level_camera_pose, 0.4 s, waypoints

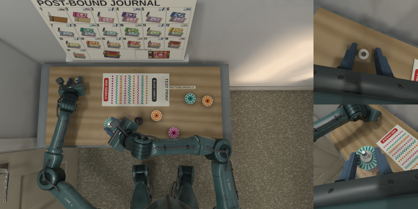R -172 901 38, -61 70 38, 53 0 85, 37. L -399 1136 272, -12 70 71, 98 -1 18, 37. Base. Camera 1185, 1 99 13, 100 -1 0
R457725260439570538553500585037 L400784318488570571598499518037 B500500500

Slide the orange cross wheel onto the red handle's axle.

R469725255440570540556500583065
